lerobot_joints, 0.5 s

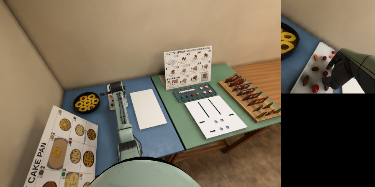R joints -19 27 87 -6 -77 9, 715 212 30, 0 0 -100, 99 15 0, 16, tips 19 31 149, 20 80 150, 8 53 90, -13 48 80. Torso joints 668. Base. Camera 109 5 766, 67 5 -74, 7 -100 0
{"j1.pos": -18.6, "j2.pos": 26.8, "j3.pos": 87.1, "j4.pos": -6.1, "j5.pos": -77.2, "j6.pos": 9.3, "grip.pos": 14, "thumb_x.pos": 19.4, "thumb_y.pos": 31.5, "thumb_z.pos": 148.9, "index_x.pos": 20.4, "index_y.pos": 80.1, "index_z.pos": 150.4, "middle_x.pos": 7.8, "middle_y.pos": 52.6, "middle_z.pos": 89.8, "ring_x.pos": -13.3, "ring_y.pos": 48.2, "ring_z.pos": 79.7, "t1.pos": 667.9, "forward.pos": 0.0, "left.pos": 0.0, "turn_left.pos": 0.0}

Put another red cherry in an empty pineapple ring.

{"j1.pos": -18.6, "j2.pos": 26.8, "j3.pos": 87.0, "j4.pos": -6.1, "j5.pos": -77.1, "j6.pos": 9.3, "grip.pos": 5, "thumb_x.pos": 19.4, "thumb_y.pos": 38.5, "thumb_z.pos": 148.9, "index_x.pos": 21.4, "index_y.pos": 73.8, "index_z.pos": 150.5, "middle_x.pos": 7.7, "middle_y.pos": 52.5, "middle_z.pos": 89.8, "ring_x.pos": -13.3, "ring_y.pos": 48.1, "ring_z.pos": 79.4, "t1.pos": 667.9, "forward.pos": 0.0, "left.pos": 0.0, "turn_left.pos": 0.0}
